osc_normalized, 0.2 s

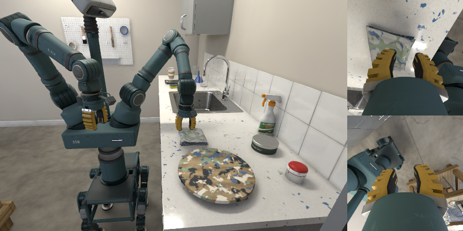R 400 90 186, 0 0 -100, 94 -34 0, 38. L 280 446 92, 0 1 -100, 6 -100 -1, 38. Camera 1010 323 486, -91 8 -41, 9 100 1

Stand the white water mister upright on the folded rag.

[0.000, 0.000, 0.000, 0.000, 0.000, 0.000, 0.17, -0.002, 0.003, 0.012, 0.000, 0.000, 0.000, 0.17]
